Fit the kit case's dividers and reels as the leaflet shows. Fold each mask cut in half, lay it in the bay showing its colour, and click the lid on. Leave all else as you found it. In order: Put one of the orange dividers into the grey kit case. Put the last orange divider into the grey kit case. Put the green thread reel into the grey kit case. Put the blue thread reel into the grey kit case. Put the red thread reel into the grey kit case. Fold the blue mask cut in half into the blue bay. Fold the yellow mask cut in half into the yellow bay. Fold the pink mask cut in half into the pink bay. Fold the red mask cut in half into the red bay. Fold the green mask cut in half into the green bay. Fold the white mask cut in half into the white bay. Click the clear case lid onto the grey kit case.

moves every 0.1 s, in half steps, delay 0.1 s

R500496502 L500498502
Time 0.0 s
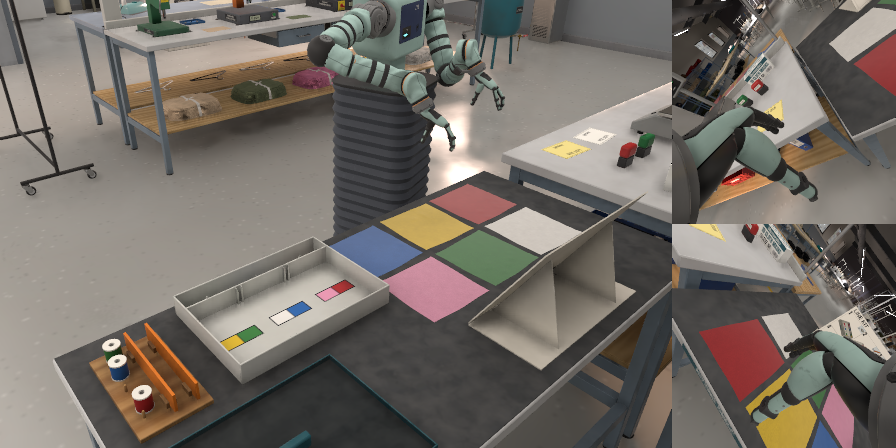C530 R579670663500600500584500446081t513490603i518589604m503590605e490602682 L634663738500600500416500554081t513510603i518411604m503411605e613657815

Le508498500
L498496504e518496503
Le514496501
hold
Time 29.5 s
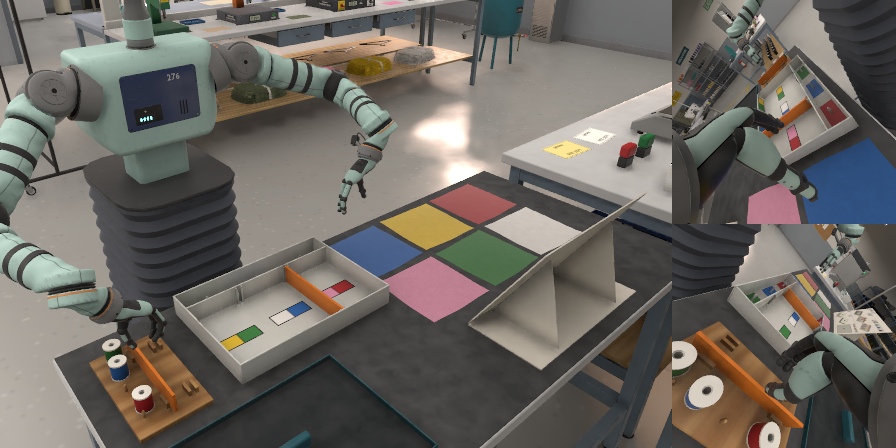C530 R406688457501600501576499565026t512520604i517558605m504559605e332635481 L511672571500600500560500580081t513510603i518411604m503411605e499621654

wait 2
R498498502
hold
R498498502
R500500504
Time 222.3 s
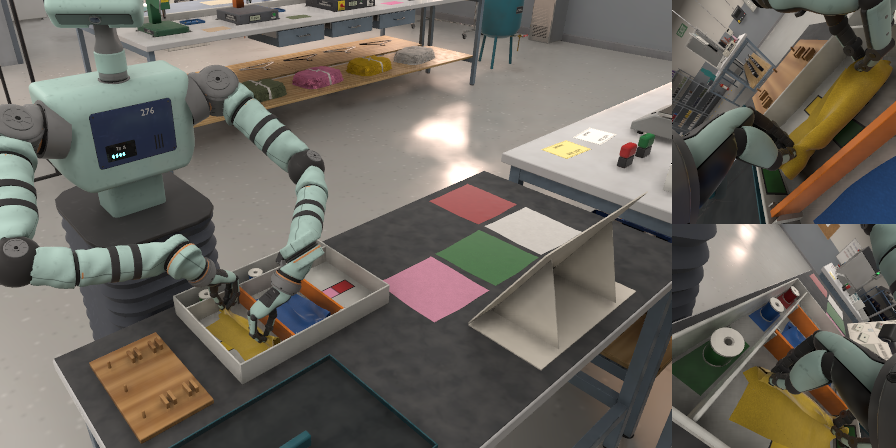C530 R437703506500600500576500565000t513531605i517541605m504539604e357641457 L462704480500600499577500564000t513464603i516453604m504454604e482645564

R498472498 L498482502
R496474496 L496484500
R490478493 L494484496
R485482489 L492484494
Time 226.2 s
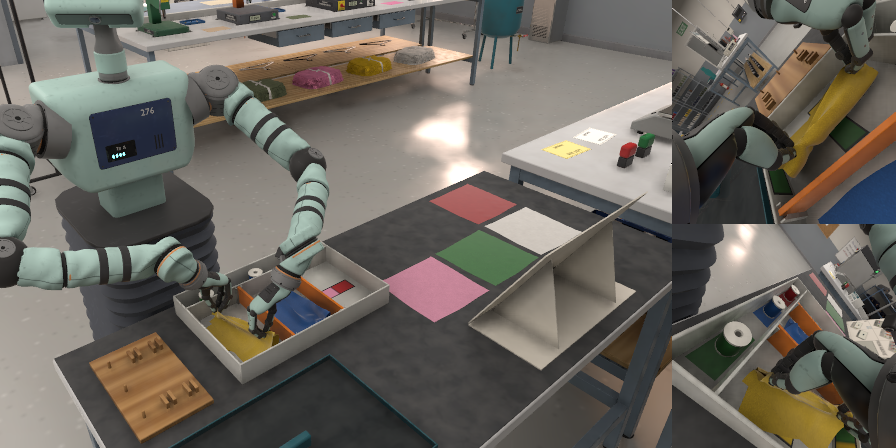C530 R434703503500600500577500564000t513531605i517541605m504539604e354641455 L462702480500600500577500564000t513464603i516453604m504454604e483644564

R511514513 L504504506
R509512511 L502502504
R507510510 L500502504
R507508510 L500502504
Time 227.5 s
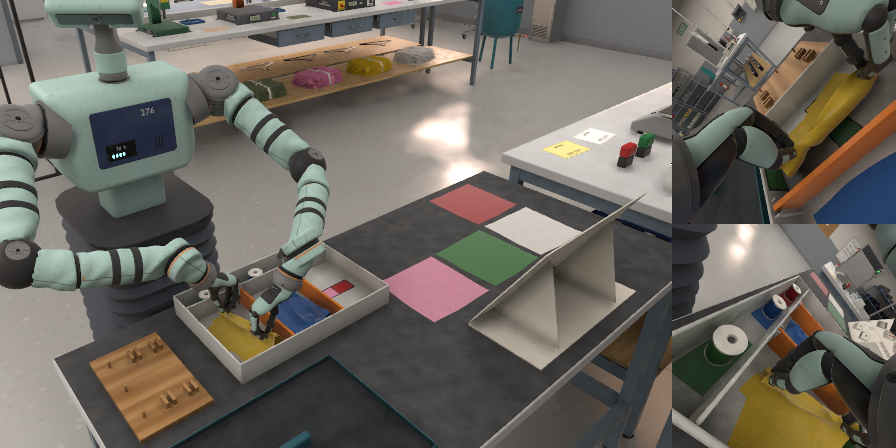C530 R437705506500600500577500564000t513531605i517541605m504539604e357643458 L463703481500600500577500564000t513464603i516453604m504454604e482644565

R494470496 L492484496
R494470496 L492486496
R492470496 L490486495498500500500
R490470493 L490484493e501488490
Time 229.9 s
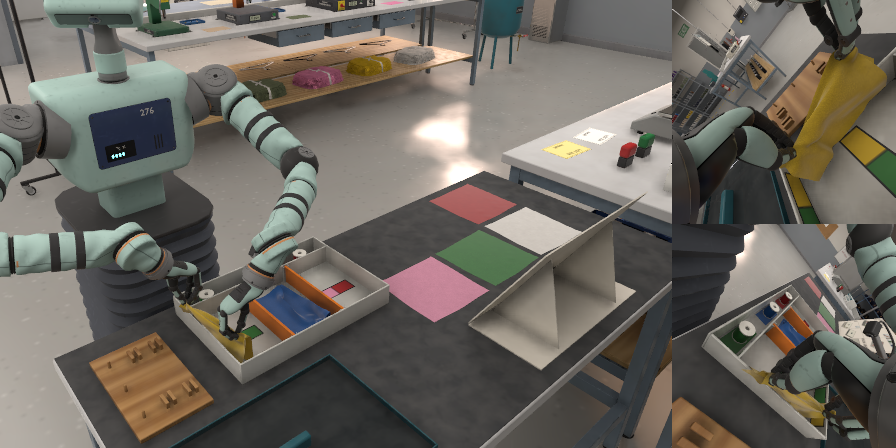C530 R420689490500600500577500564000t513531605i517541605m504539604e338627448 L450693469500600499577500564000t513464603i516453604m504454604e478639554

R502510506 L498500502
hold
hold
hold
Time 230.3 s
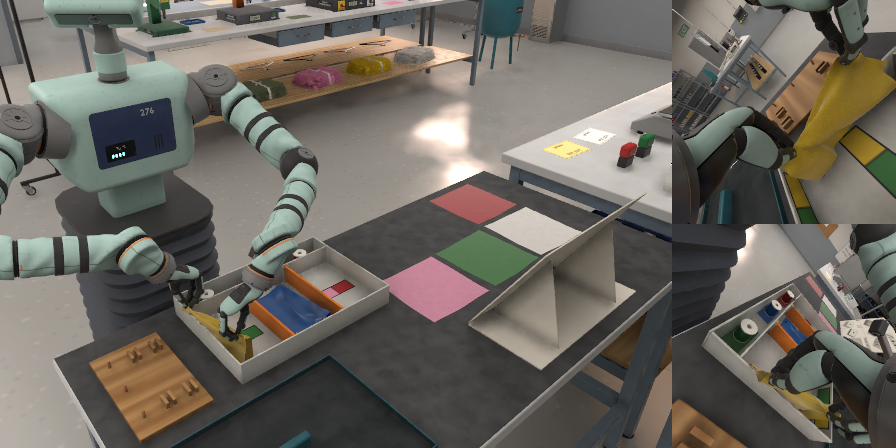C530 R421691491500600500577500564000t513531605i517541605m504539604e339629448 L450694469500600499577500564000t513464603i516453604m504454604e478639554

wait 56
R500502504 L500500504
R500508504 L500502504
R502510504
R502510506 L500500502
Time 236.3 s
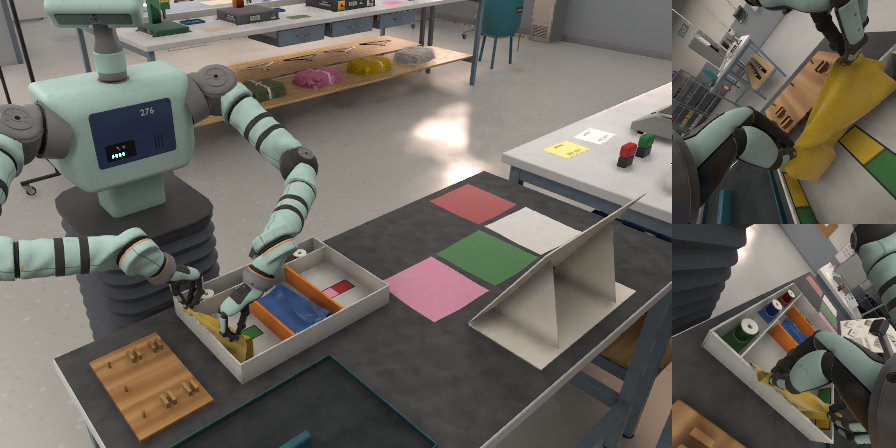C530 R421692491500600500577500564000t513531605i517541605m504539604e339630449 L450694469500600499577500564000t513464603i516453604m504454604e478640554

R500510506 L502502504502500500500
R500510504 L502502504
R502508506 L500502504
R504508506 L502502506
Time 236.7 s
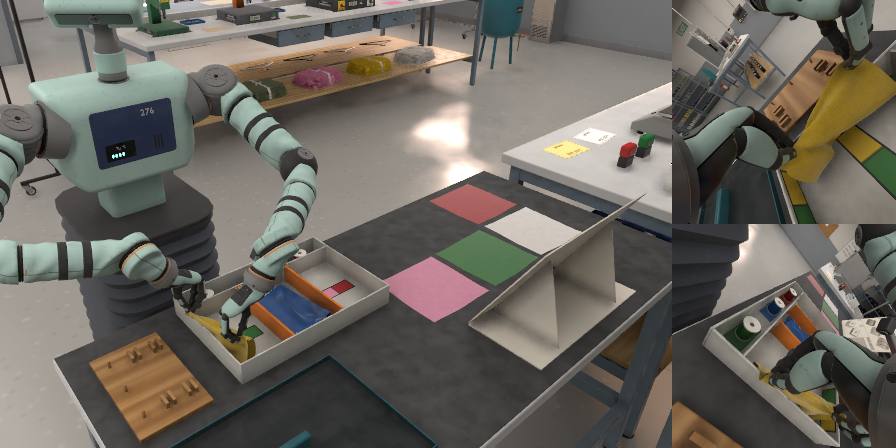C530 R421695492500600500577500564000t513531605i517541605m504539604e340632449 L450695470500600500577500564000t513464603i516453604m504454604e478640554

R504508506 L504500506
R502508506 L504500506
R502508506 L504502506
R502508506 L502502506
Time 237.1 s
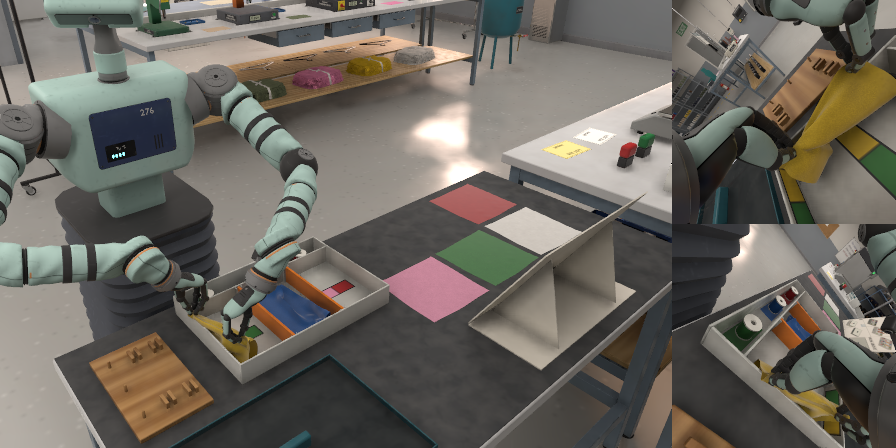C530 R422697492500600500577500564000t513531605i517541605m504539604e341634450 L451696470500600500577500564000t513464603i516453604m504454604e478640554

R500504506
L500498504
hold
hold
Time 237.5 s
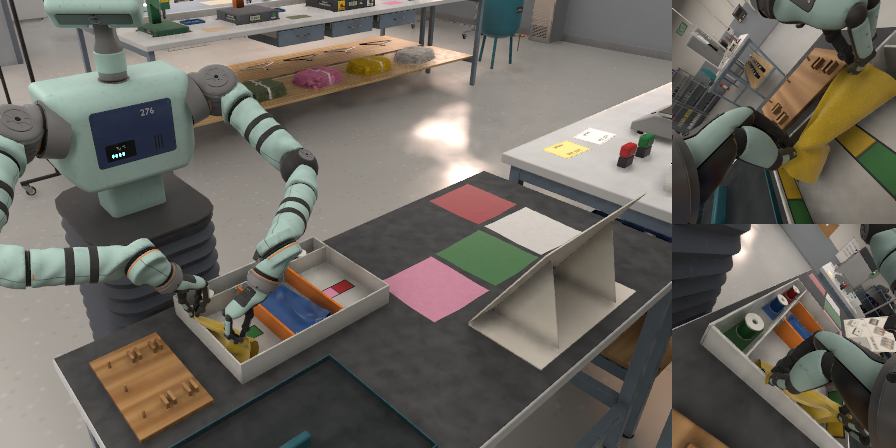C530 R423699493500600500577500564000t513531605i517541605m504539604e341635451 L452697471500600500577500564000t513464603i516453604m504454604e478641555

R504500508 L504498506
R511502513502500500500 L509502511
R513502515 L511504513
R513502515 L513502511
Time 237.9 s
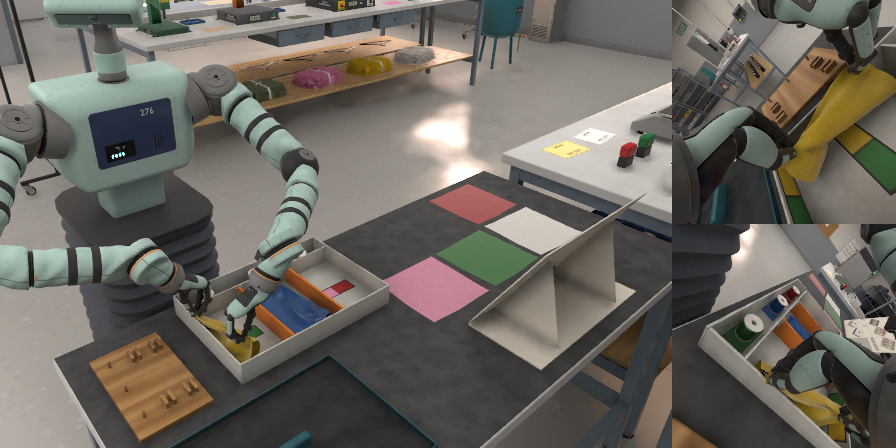C530 R424699494500600500577500564000t513531605i517541605m504539604e343636451 L453698472500600500577500564000t513464603i516453604m504454604e479641556

R513504515 L513502511
R513504513 L511504511
R513504513 L511506511498500498500
R511506513 L511506513
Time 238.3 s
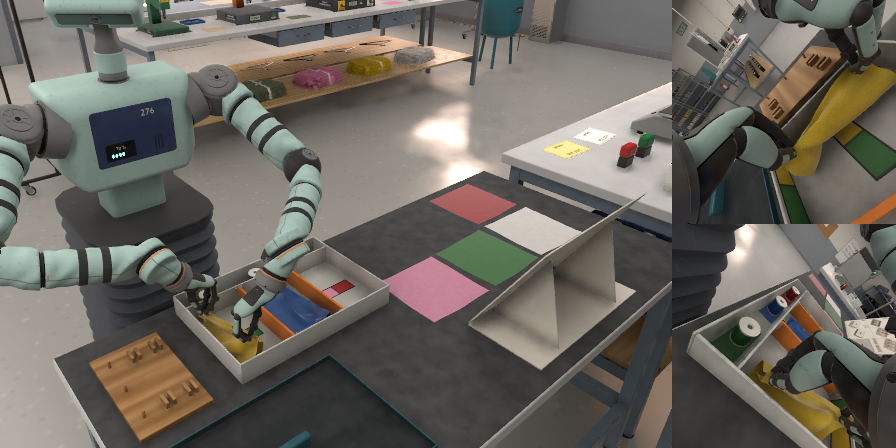C530 R427701497500600501577500564000t513531605i517541605m504539604e346638452 L455699474500600500577500564000t513464603i516453604m504454604e480642558

R511508515 L511506513
R511508513 L511506511
R511508513 L511508511
R511508513 L511508511
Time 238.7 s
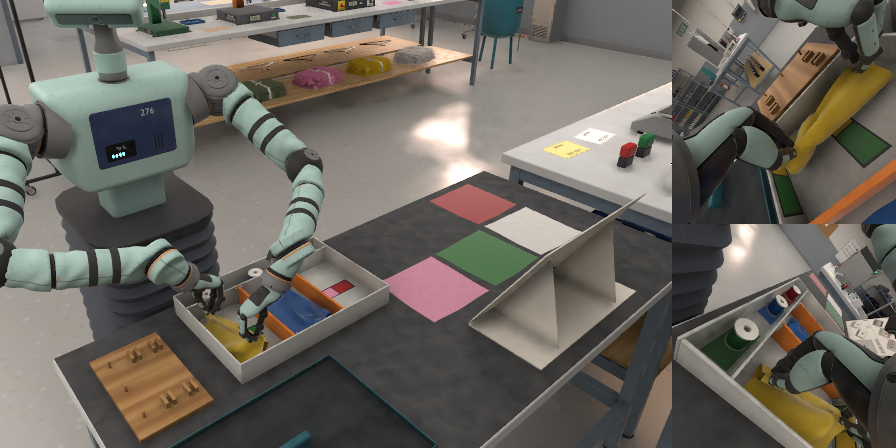C530 R430703500500600501577500564000t513531605i517541605m504539604e349640454 L458701476501600499577500564000t513464603i516453604m504454604e481643561

R511508511 L511506511
R511508513 L509506509
R511508513 L509508509
R509510511 L509508509
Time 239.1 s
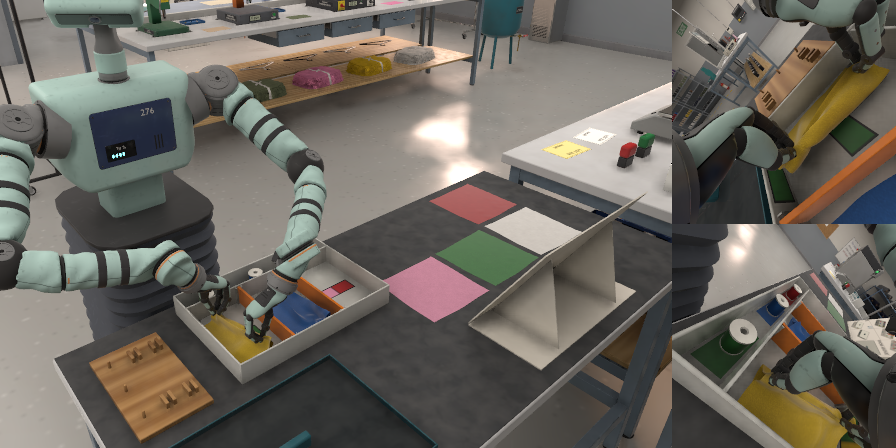C530 R433705503500600501577500564000t513531605i517541605m504539604e352642456 L461703478501600499577500564000t513464603i516453604m504454604e481644563

R509510511 L507506512
R509508511 L507506510
L504504506
R500498502
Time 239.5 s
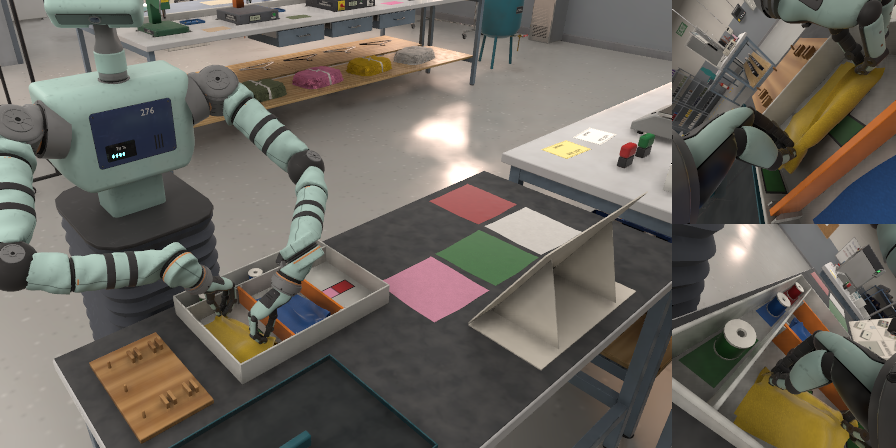C530 R435708505500600501577500564000t513531605i517541605m504539604e355644458 L463706480501600499577500564000t513464603i516453604m504454604e481645564

L498496502
hold
R498498502
hold
Rt501513494i500494497m500501499 Lt501493497i501506498m500500499
Rt500501498i500506500m499511501 Lt500504500i501498500m499495501
Rt499492500i500514501m499516501 Lt500512502i501492501m499491502
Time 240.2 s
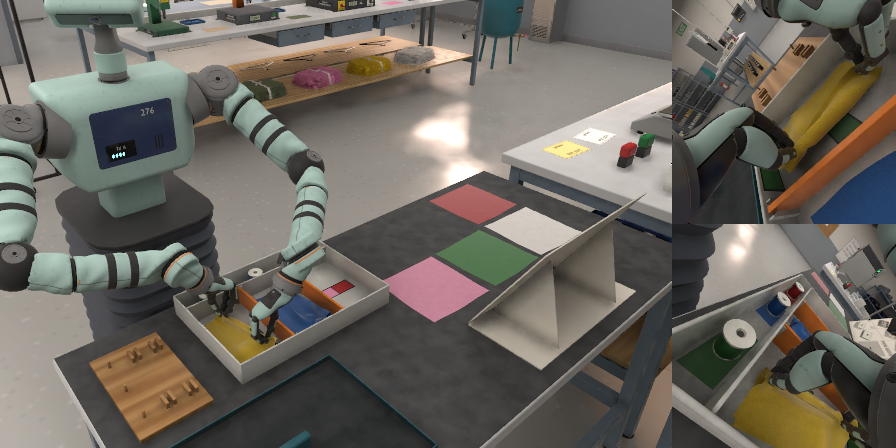C530 R435708505500600501577500564000t513531605i518541605m504539604e355645458 L463706480501600499577500564000t513464603i517453604m504453604e481645564

Rt499490500i500518501m500515501 Lt499514502i501490501m500491501
Ri500513500 Lm500494501
Ri500505499 Lt500505500i500497500
Rt500499500i500500499
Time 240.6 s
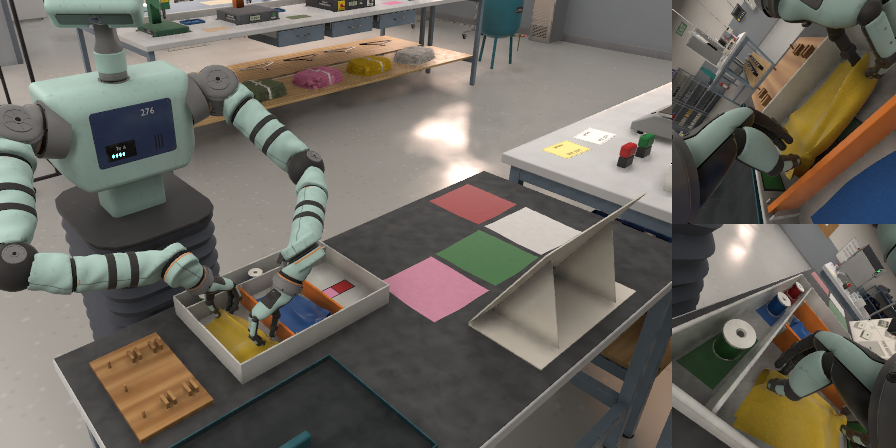C530 R435708505500600501577500564019t512524604i518556606m504555605e355645458 L463706480501600499577500564020t512476604i518444605m504444605e481645564

Ri500499500
hold
hold
R500490502 L500490502
R502482504 L500482504
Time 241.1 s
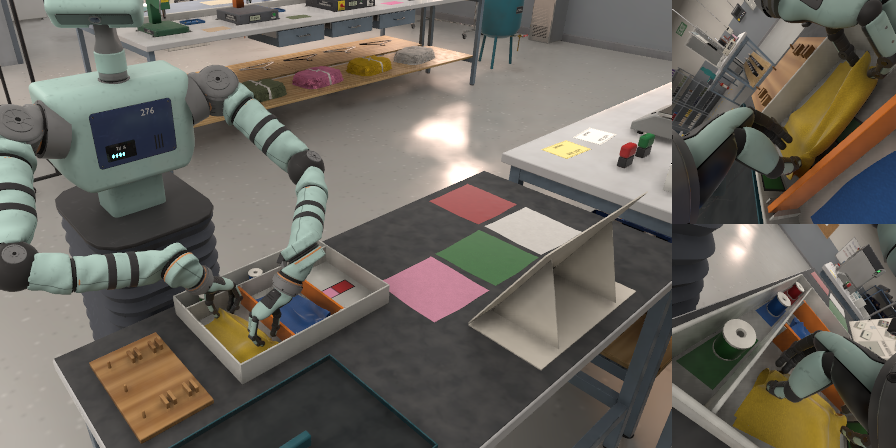C530 R435708505500600501577500564021t512523604i518556605m504556605e355645458 L463706480501600500577500564021t513477604i518444605m503444605e481645564

R502480506 L500480504500500502500
R502480506 L500480502
R504480506 L500478502
R506478506498500500500 L500478504502500500500
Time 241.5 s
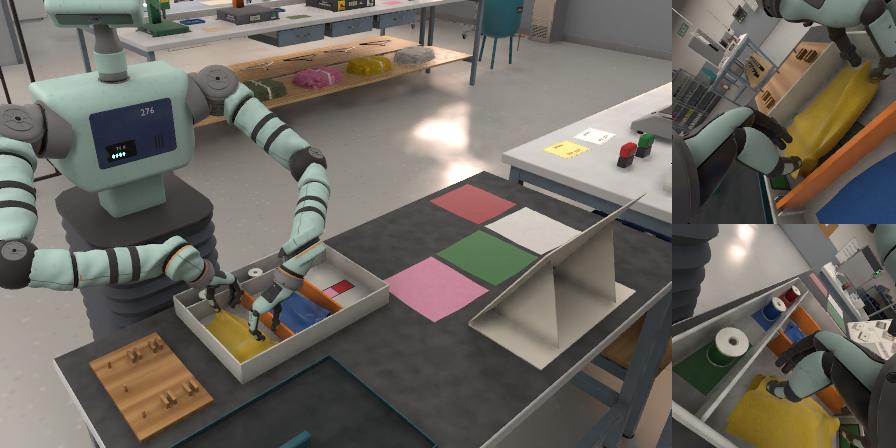C530 R436704506500600500577500564021t512523604i518556605m504556605e356643458 L463702481500600500577501564021t513477604i518444605m503444605e483644565

R508474508 L502476506
R511470511 L504474508
R511468513 L504474508
R513468513 L504472508
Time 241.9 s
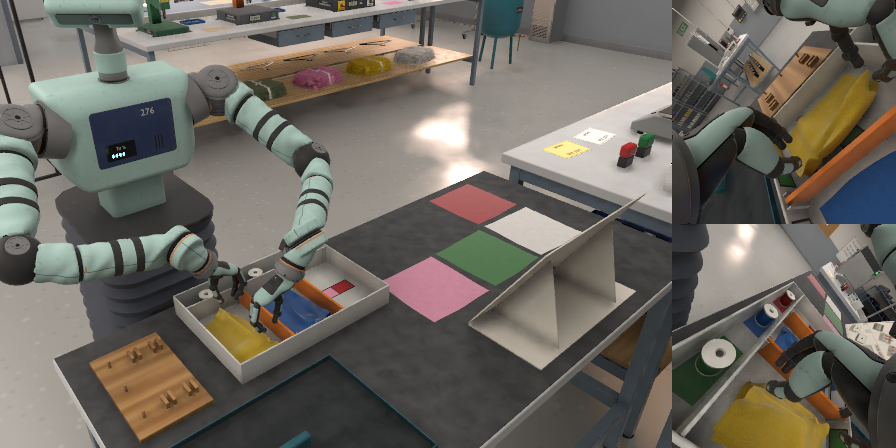C530 R438699508500600500577500564021t512523604i518556605m504556605e359640457 L464697482500600500577500564021t513477604i518444605m503444605e485641566

R513468515 L504472508
R513466515 L504472508
R513466513 L506472508
R513468513 L504474508
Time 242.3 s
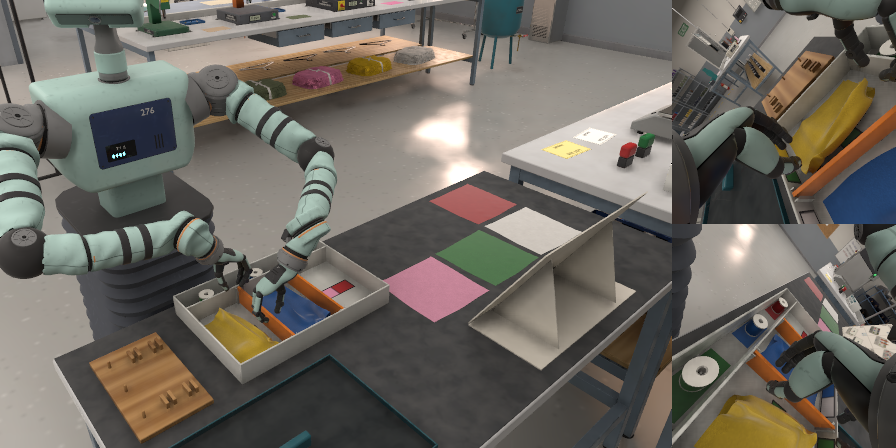C530 R442692510500600500577500564021t512523604i518556605m504556605e363637457 L466691483500600500577500564021t513477604i518444605m503444605e487639568

R507480510 L502484506
L500492502
hold
hold
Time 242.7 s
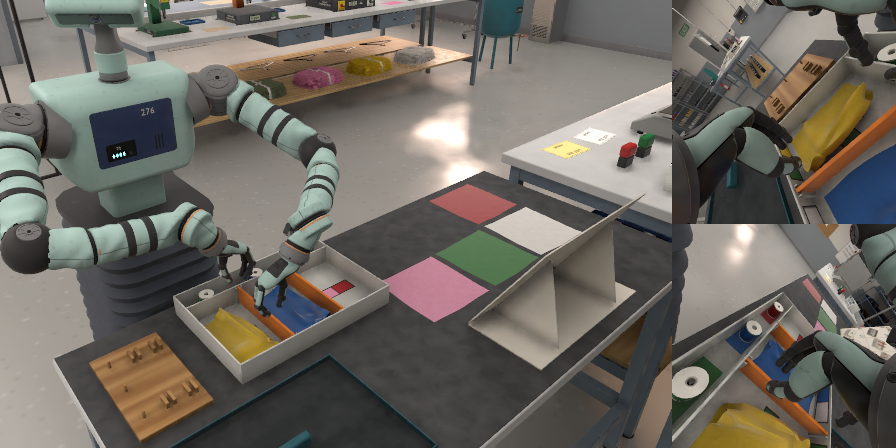C530 R443689512500600500577500564021t512523604i518556605m504556605e366634457 L467689484500600500577500564021t513477604i518444605m503444605e489637569

hold
hold
R498498500
L496498500
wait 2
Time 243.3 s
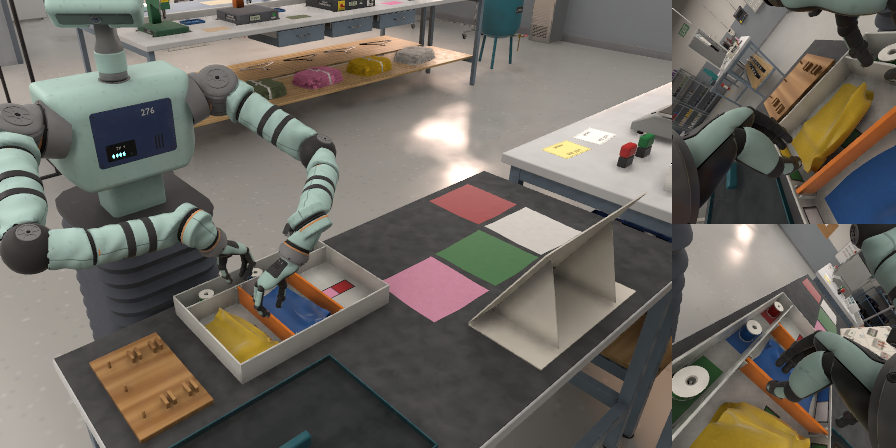C530 R443689512500600500577500564021t512523604i518556605m504556605e365635457 L466689484500600500577500564021t513477604i518444605m503444605e488637569

hold
R492500496t500504500i500496500m500495500
R487502491
R481504485i500496500
R475508481t500504500i500496500m500497500
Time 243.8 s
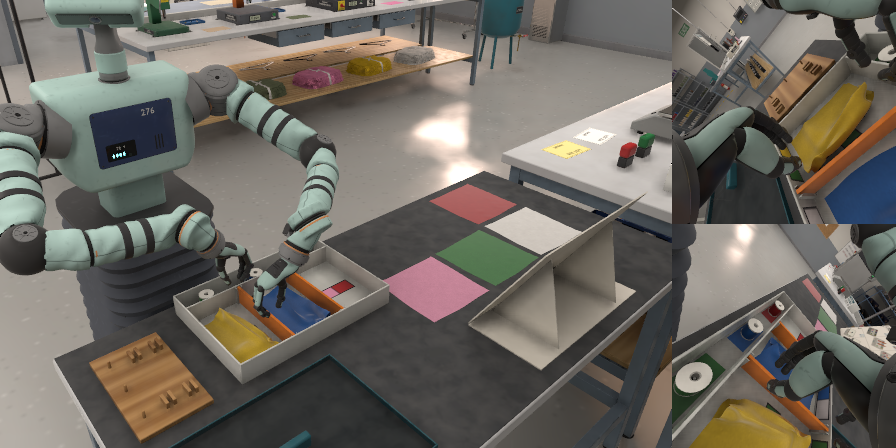C530 R442690510500600500577500564016t513525604i518554605m504553605e364635456 L466689484500600500577500564021t513477604i518444605m503444605e488637569

R468512476t501506498i500496499m500498499
R466512470502500500500t500501500i500499500m500499500
R464514470t500504499i500497499m500498499
R466518472t501512496i499492497m500495498
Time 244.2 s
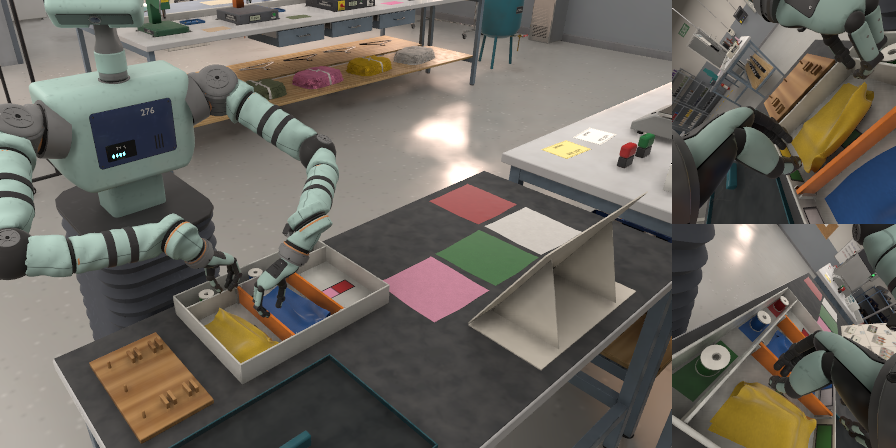C530 R436692505500600500577500564007t513530603i518550605m504550605e356635454 L466689484500600500577500564021t513477604i518444605m503444605e488637569

R475524477t500499500i500501500m499500500
R483532483t501506498i500497499m500498499
R491540491t499493503i501504502m500503502 L500496502
R496544496t500501500i500499500m500500501
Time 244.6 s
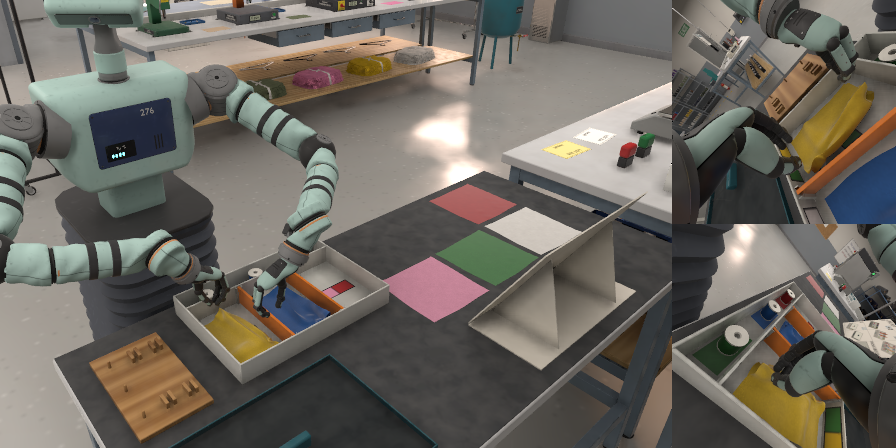C530 R430698499500600501577499564002t513534602i517547604m503548604e350638453 L466689484500600500577500564021t513477604i518444605m503444605e488637569

R498540500t501507498i500496499m500498500
R498532502t500497501i500502501m500501500
R498524502
R500514502
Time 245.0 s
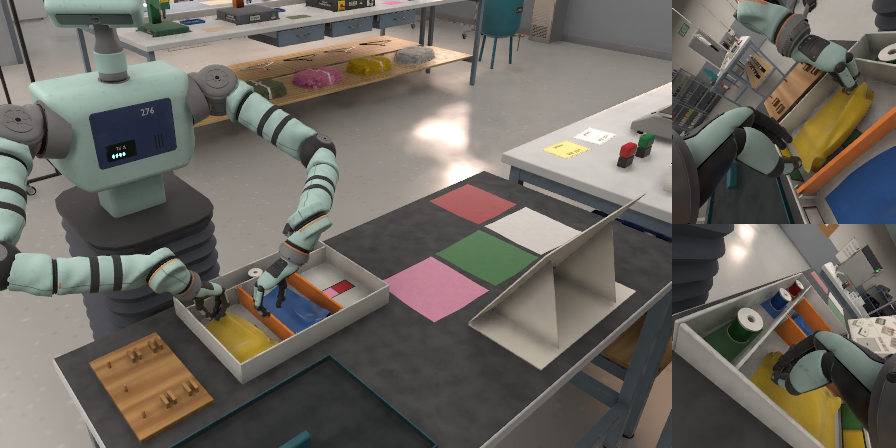C530 R430708499500600501577500564000t514536602i518546604m504548605e349643455 L466689484500600500577500564021t513477604i518444605m503444605e488637569

R500506502
R498500502
Rt500499500
hold
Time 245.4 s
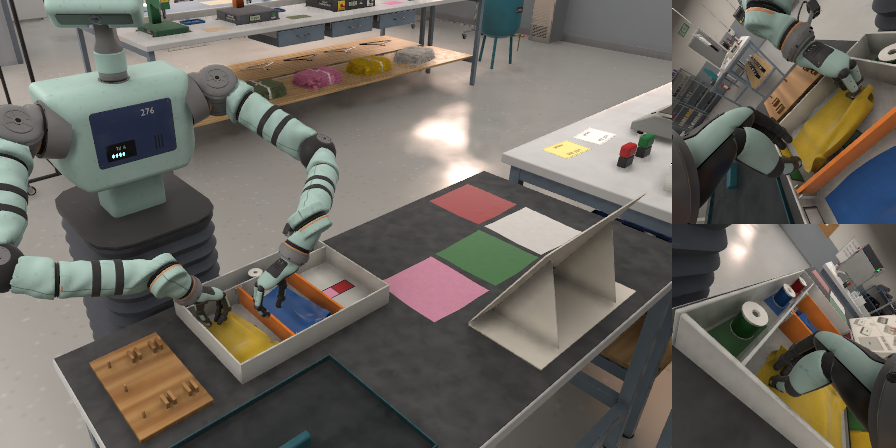C530 R430710499500600501577500564008t513529604i518550605m504550605e349644456 L466689484500600500577500564021t513477604i518444605m503444605e488637569

hold
R498500500500500498500
R498502500502500496500
hold
R498500502502500498500
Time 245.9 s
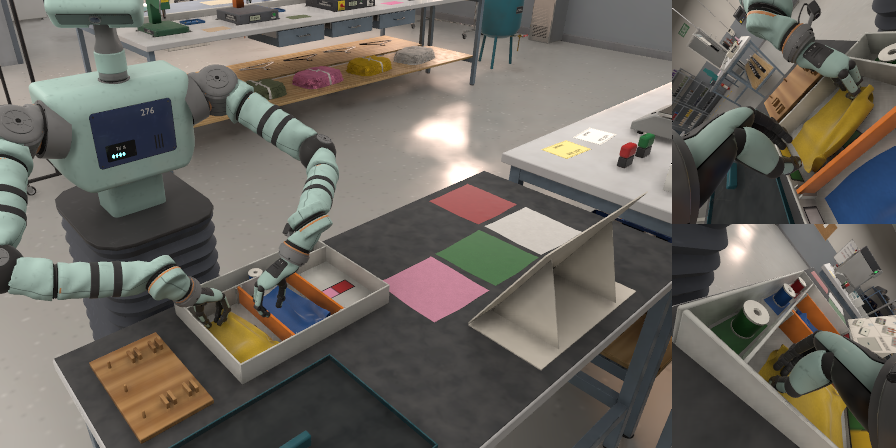C530 R430711499502600501577498564009t513529604i518550605m504550605e348645456 L466689484500600500577500564021t513477604i518444605m503444605e488637569

R498502502502500496500
R500502500502500496500
R500500500
hold
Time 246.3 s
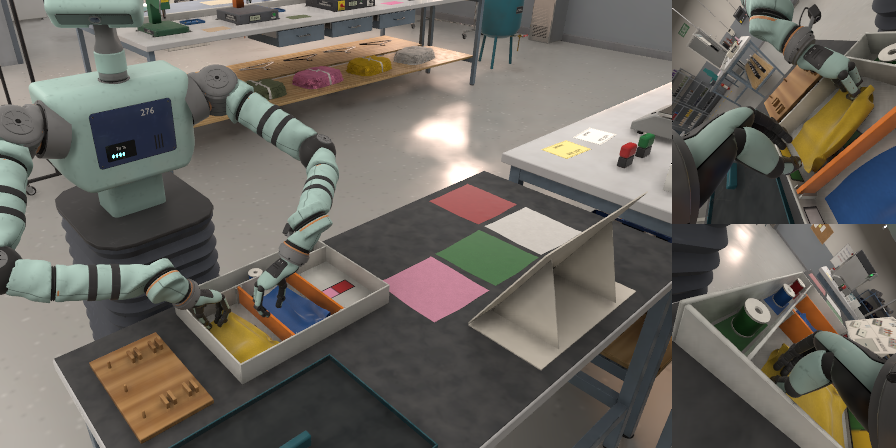C530 R430712498504600503577495564009t513529604i518550605m504550605e347646457 L466689484500600500577500564021t513477604i518444605m503444605e488637569

R498498502
hold
Rt500497500i500503500m500503500
R500498504t500491500i500509500m500509500
R502498506502500500500t500486500i500514500m500513500
R502498506t500482500i500517500m500514500
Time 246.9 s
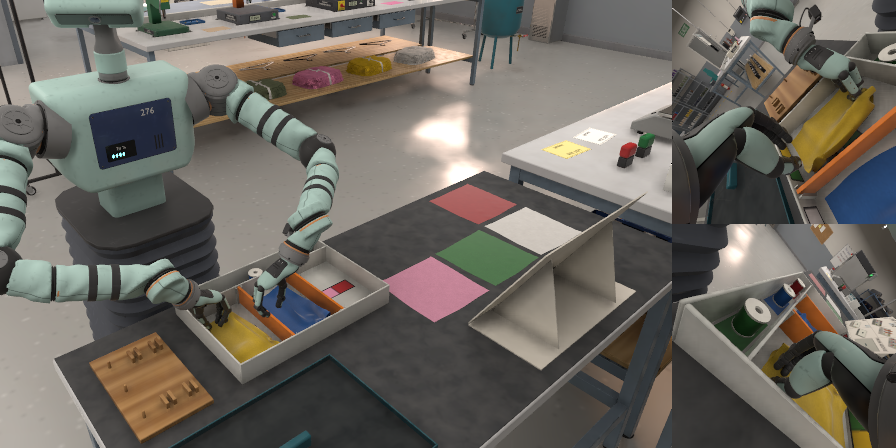C530 R430712499504600503577495564014t513526604i518552605m504553605e347646457 L466689484500600500577500564021t513477604i518444605m503444605e488637569

R502498504t500480500i500515500m500515500
R502498504t500481499
R502498504t500484499
R502498504t500488498
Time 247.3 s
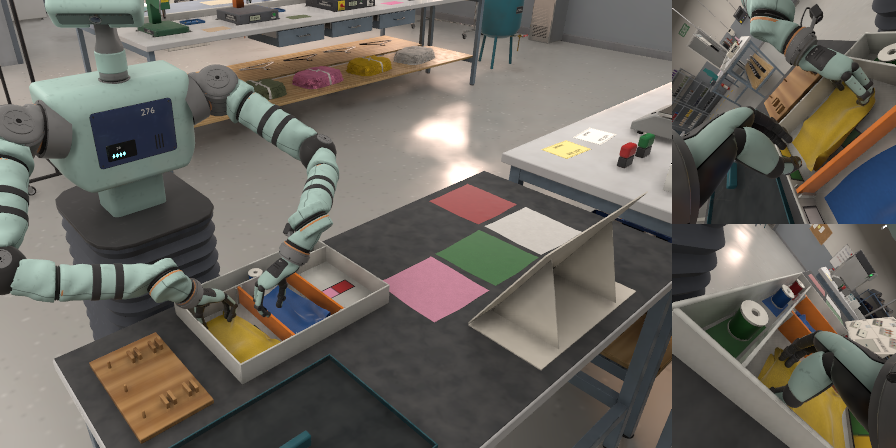C530 R432712500504600503577495564048t513509605i518570605m504570605e349646457 L467689484500600500577500564021t513477604i518444605m503444605e488637569

R502498506
R502498504t500496500i500499500m500499500
R502498504t500509501i500494500m500497500
R502498504t501520500i499489499m500494499
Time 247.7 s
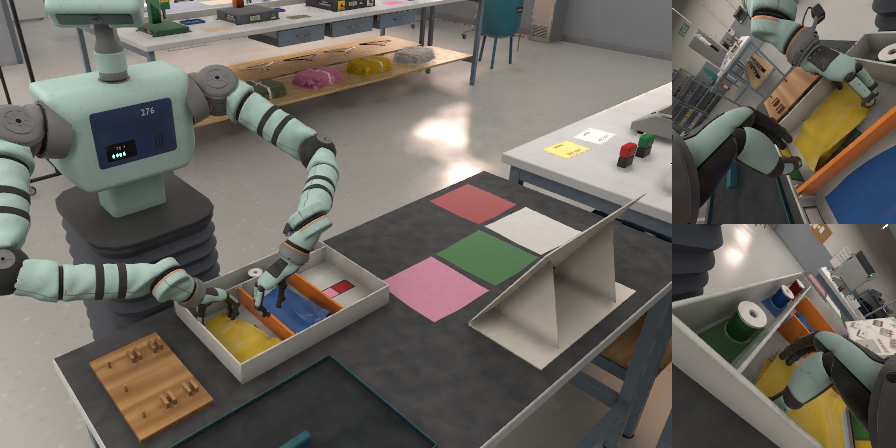C530 R433712501504600504577495564059t513500603i518571605m504572605e350647458 L467689484500600500577500564021t513477604i518444605m503444605e488637569

R502498506t501530498i499484498m500492499
R502498506t501523497m500492499
R504498506t501511498i500492499m500492500
R504496506t500502500m500493500
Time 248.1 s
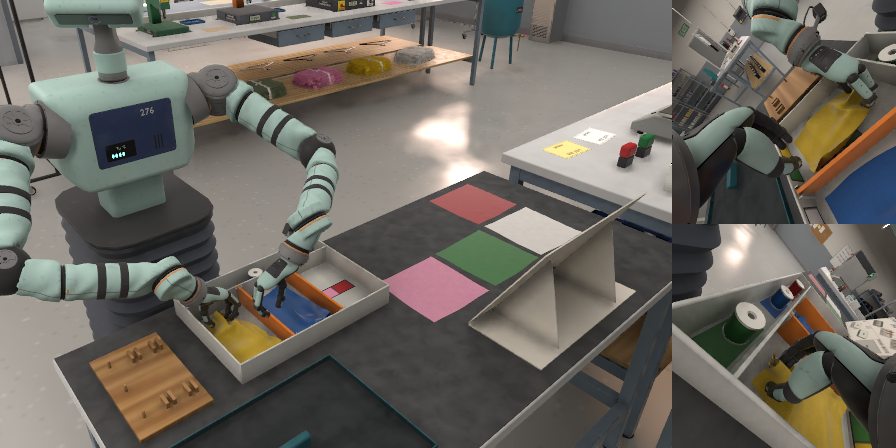C530 R433712501504600504577495564024t513524603i517557604m504564604e351647458 L466689484500600501577500564021t513477604i518444605m503444605e488637569

R502496506t500497501
Rt499496502i500500501m500496501
Rt499496501
hold
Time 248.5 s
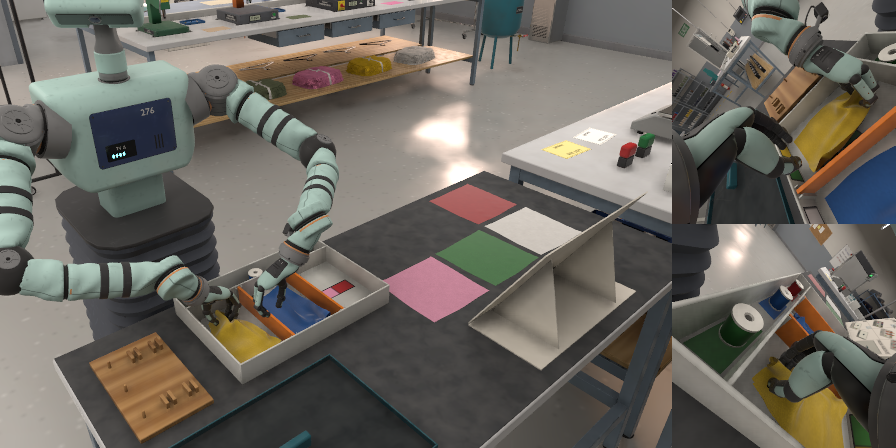C530 R434712502504600504577495564018t514525603i517554604m504557604e352647459 L466689484500600500577500564021t513477604i518444605m503444605e488637569

Rm500498500
hold
Rt500499501
hold
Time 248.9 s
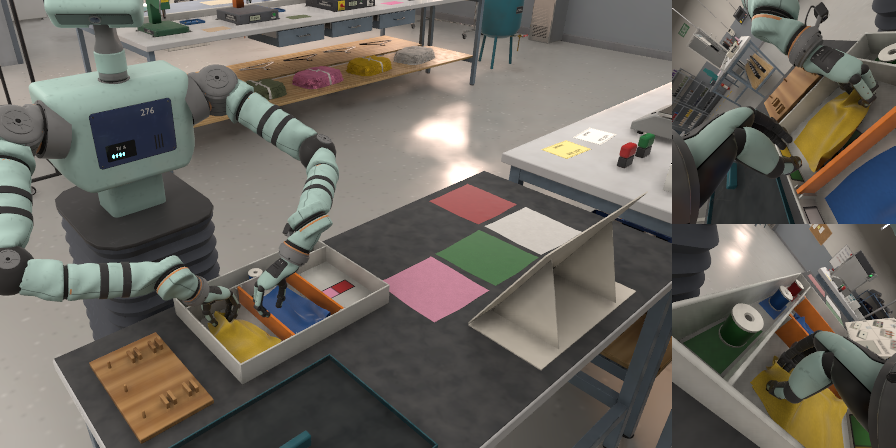C530 R434712502504600504577495564020t513522604i517554605m504555605e352647459 L466689484500600500577500564021t513477604i518444605m503444605e488637569

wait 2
Rm500499500
Ri501499501
R500498502
R500500502
Rt500501500i500499500m500499500
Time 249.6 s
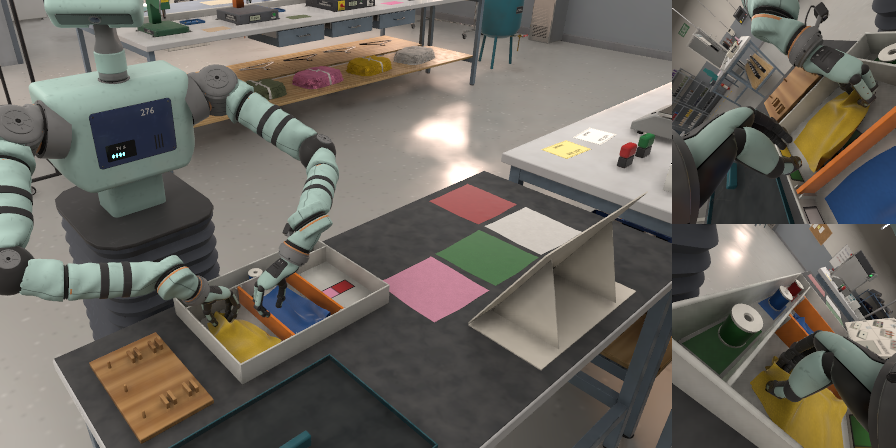C530 R434712502504600504577495564019t513522605i518554606m504554605e352647459 L466689484500600500577500564021t513477604i518444605m503444605e488637569

hold
Ri500499500
Rm500499500
hold
Ri500499500
hold
Rm500499500
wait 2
Rt500501500i500508500m500508500
Ri499509500m500510500
Ri499509500m500510500
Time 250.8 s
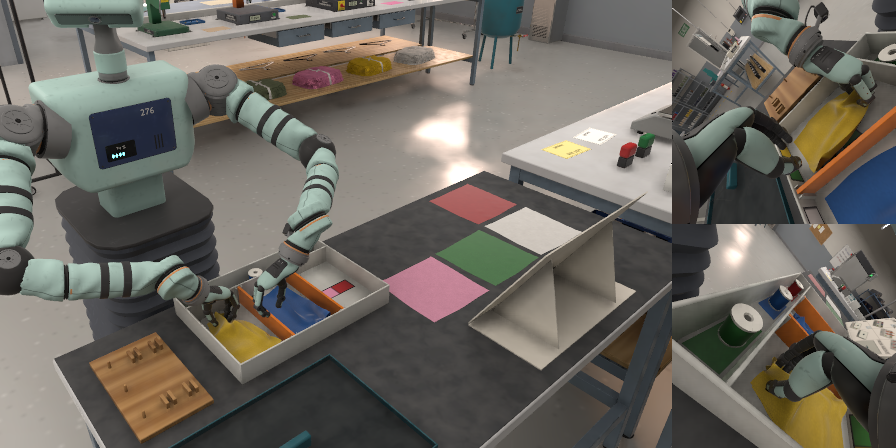C530 R434712502504600504577495564018t513523605i518553606m504553605e352647459 L466689484500600500577500564021t513477604i518444605m503444605e488637569

Ri500511500m500511500
Ri500511500m500512500
Ri501510500
hold
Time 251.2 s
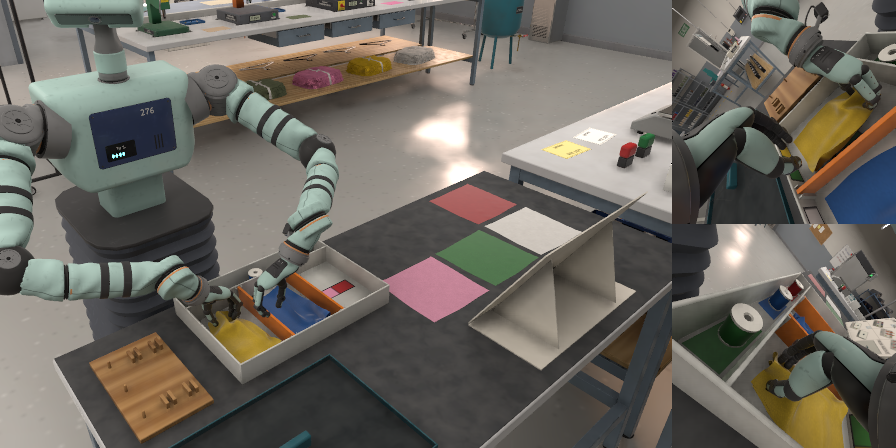C530 R434712502504600504577495564031t513523605i517566606m504567605e352647459 L466689484500600500577500564021t513477604i518444605m503444605e488637569

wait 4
R498502502
hold
R498504502
hold
hold
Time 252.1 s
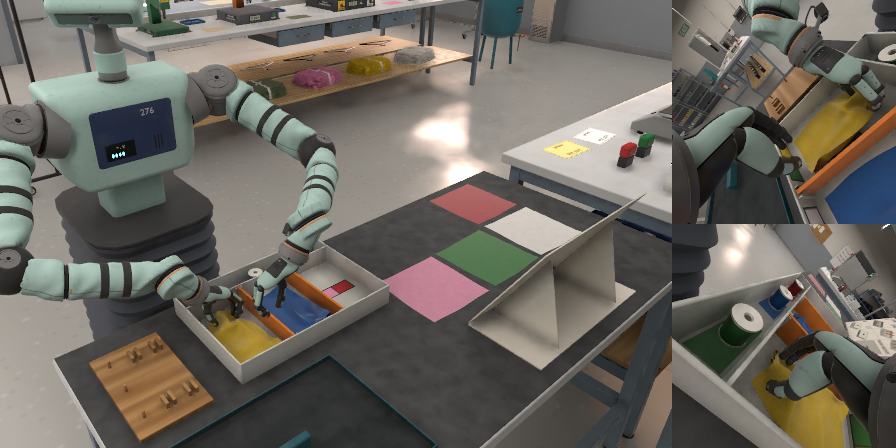C530 R434712502504600503577495564036t513523604i518572606m504572605e352647459 L466689484500600500577500564021t513477604i518444605m503444605e488637569

Ri499507500m500512500
hold
Ri499507500
Ri500505500
Ri500505500
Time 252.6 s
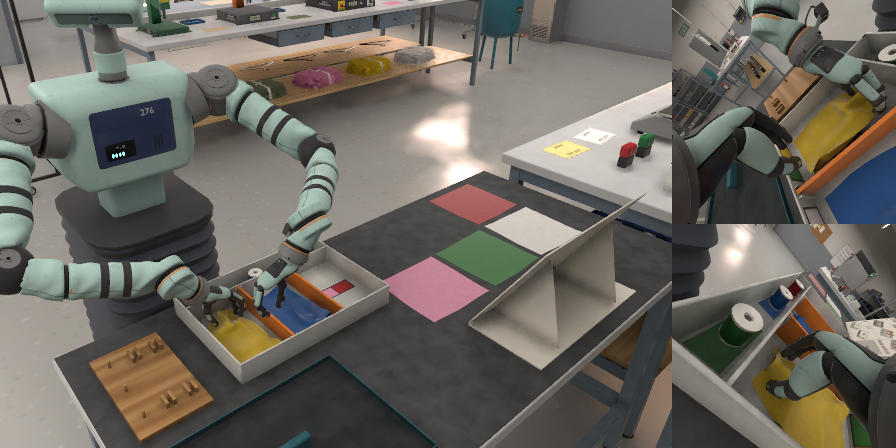C530 R434712502504600503577495564046t513523604i517580606m504584605e352647459 L466689484500600500577500564021t513477604i518444605m503444605e488637569

Ri500504499
hold
Ri500501500
hold
hold
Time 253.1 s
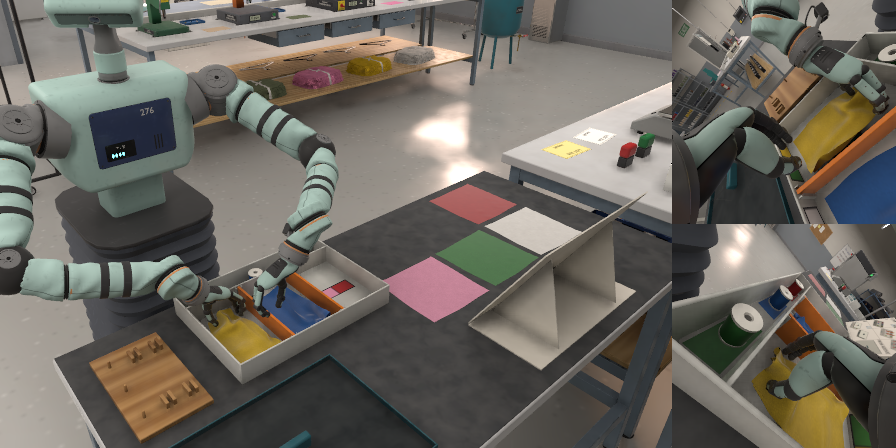C530 R434712502504600503577495564048t513523604i517584605m504584605e352647459 L466689484500600500577500564021t513477604i518444605m503444605e488637569

hold
R498494502 L504494504t500507501i500494501m500494500
R498482502 L512492507t500510501i500491501m500491500
R500464502 L519490511t500509500i500492500
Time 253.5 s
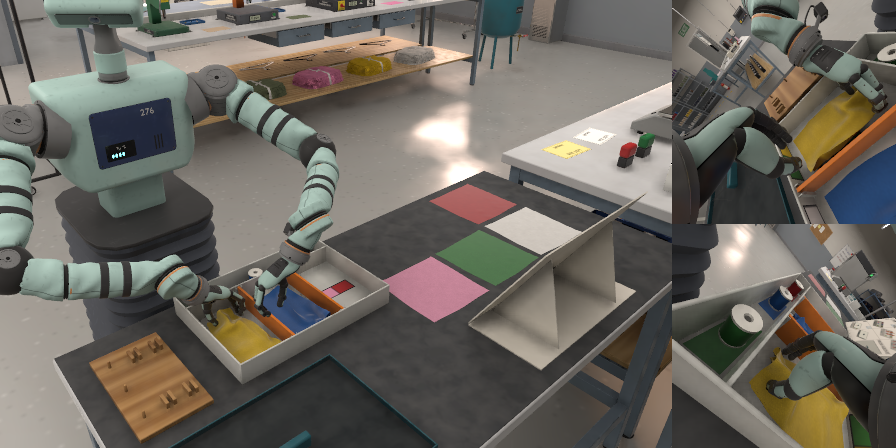C530 R434711502504600504577495564048t513523604i517584606m504584605e352647459 L467689484500600500577500564026t513480604i518441606m503441606e489637569

R500452502 L523486515
R502442500 L531482520498500500500
R508438498 L537482522i500499500
R522446495 L541484522
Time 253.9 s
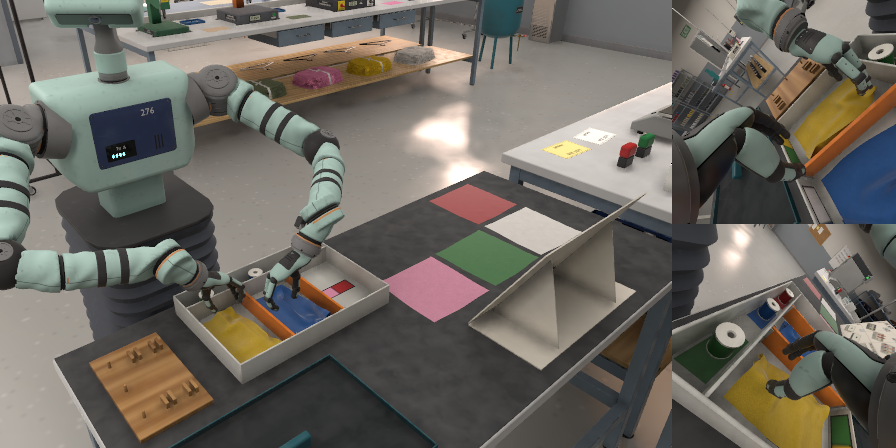C530 R435700502504600503577495564048t513524604i517584606m504584605e352642456 L474686488500600499577501564039t513487604i518435605m503435606e491635572

R538458492498500502500 L541488522
R553472487 L543488521e511484511
R563480484 L543490521
R567482482498500500500 L541492522
